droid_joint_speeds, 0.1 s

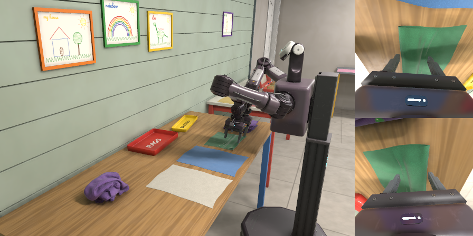R joints 118 30 -119 133 -56 -4 98, 359 -59 827, 17 16 -97, -98 0 -18, 76. L joints 114 32 -116 133 -59 -5 97, 356 59 828, 17 -16 -97, 98 0 18, 75. Torso joints 611. Base. Camera -196 1641 1486, 49 -82 -31, -86 -51 0

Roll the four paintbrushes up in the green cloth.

[-0.10, 0.01, -0.02, -0.23, 0.01, 0.33, -0.18, 0.31, -0.10, -0.10, 0.00, -0.27, -0.03, 0.36, -0.11, 0.31, 0.000, 0.000, 0.000, 0.00]
